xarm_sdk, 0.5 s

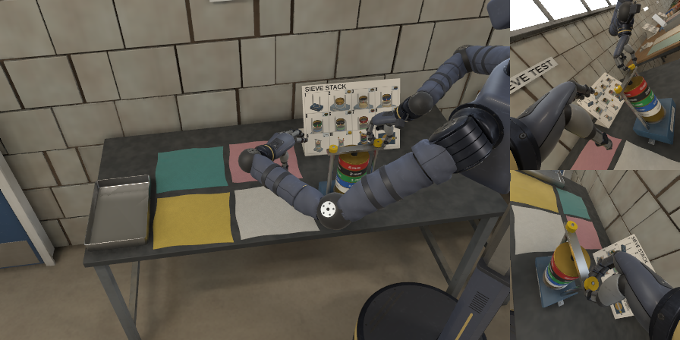R 405 -72 290, 0 0 -100, 99 10 0, 23, tips 14 25 125, 24 64 126, 6 62 126, -11 43 56, -22 42 51. L 553 205 328, 2 -57 -82, -3 82 -57, 96, tips 15 12 123, 21 -106 124, 4 -106 125, -13 -107 122, -28 -104 102. Base. Camera -143 1088 1324, 51 -51 -69, -73 -69 -3
right.set_servo_cartesian([404.7, -72.0, 289.8, 179.8, -0.3, 95.9])
right.set_gripper_position(208)
right.move_thumb(14.3, 24.6, 124.6)
right.move_index(23.6, 63.6, 126.0)
right.move_middle(6.3, 62.4, 125.6)
right.move_ring(-10.6, 42.9, 55.9)
right.move_little(-22.1, 41.9, 51.0)
left.set_servo_cartesian([553.0, 205.3, 327.8, -144.9, 0.0, -178.0])
left.set_gripper_position(850)
left.move_thumb(15.1, 12.0, 123.1)
left.move_index(21.1, -105.7, 124.2)
left.move_middle(4.0, -106.2, 125.3)
left.move_ring(-12.5, -106.9, 121.6)
left.move_little(-28.1, -104.4, 102.2)
base.move(0.0, 0.0, 0.0)

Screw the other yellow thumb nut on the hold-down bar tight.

right.set_servo_cartesian([403.3, -70.5, 289.4, 180.0, 0.0, 96.1])
right.set_gripper_position(433)
right.move_thumb(15.0, 15.5, 124.6)
right.move_index(23.5, 77.5, 125.5)
right.move_middle(6.4, 80.7, 125.1)
right.move_ring(-10.5, 41.3, 61.1)
right.move_little(-21.2, 39.4, 56.1)
left.set_servo_cartesian([552.8, 205.7, 327.7, -144.9, 0.0, -178.0])
left.move_index(21.1, -105.6, 124.2)
